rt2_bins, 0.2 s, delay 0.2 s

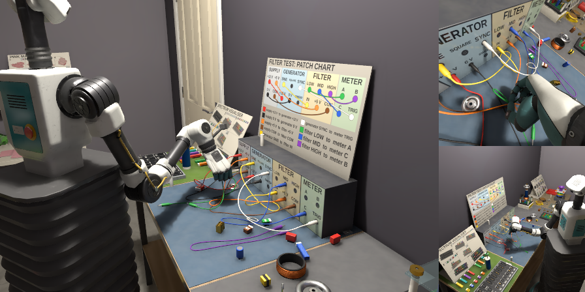R 445 -335 95, 34 18 -92, -31 -91 -29, 0, tips 18 35 106, 21 48 107, 7 44 68, -10 41 60, -22 41 54. Base. Camera -617 -922 637, 83 47 -32, 48 -88 -3

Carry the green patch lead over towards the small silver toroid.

0 136 120 122 116 136 103 255 128 128 128 128 128 128 128 128 128 128 128 128 128 128 128 128 128 128
